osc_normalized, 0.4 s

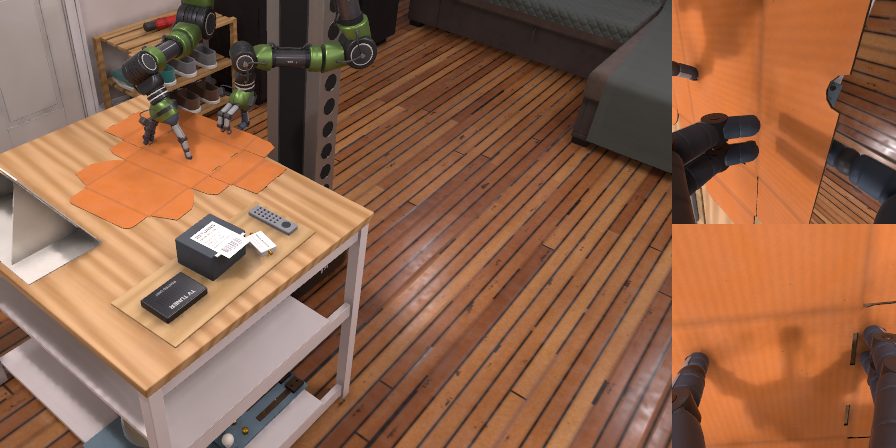R 511 26 16, 0 -1 -100, 15 -99 1, 126, tips 0 -76 145, 12 74 147, -12 74 146. L 337 100 10, 60 9 -79, -78 -13 -61, 38, tips 0 29 130, 12 -26 131, -12 -27 131. Base. Camera 1501 1352 1051, -63 -45 -63, -62 78 6

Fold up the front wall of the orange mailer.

[0.000, 0.000, 0.000, 0.000, 0.000, 0.000, -0.87, 0.000, 0.000, 0.000, 0.000, 0.000, 0.000, 0.000, 0.000, 0.000, 0.102, 0.018, 0.210, 0.000, 0.000, 0.000, 0.59, 0.000, 0.000, 0.000, 0.000, 0.000, 0.000, 0.000, 0.000, 0.000, 0.000, 0.000, 0.000]
